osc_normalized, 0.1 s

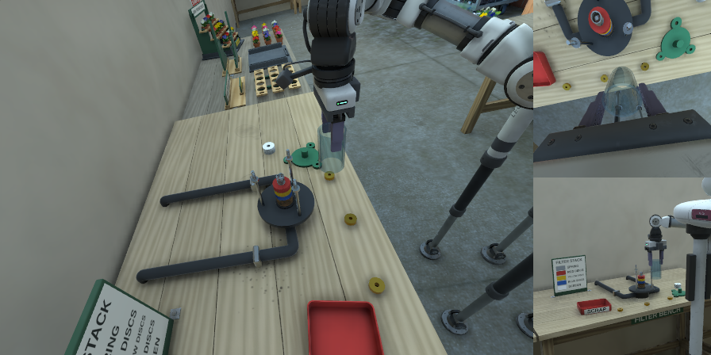R 651 104 217, 1 0 -100, 22 -98 0, 58. Base. Camera 673 526 534, 23 -68 -70, -97 -14 -19

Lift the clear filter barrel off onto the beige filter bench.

[-0.019, -0.009, -0.131, 0.000, 0.000, 0.000, 0.13, 0.000, 0.000, 0.000]
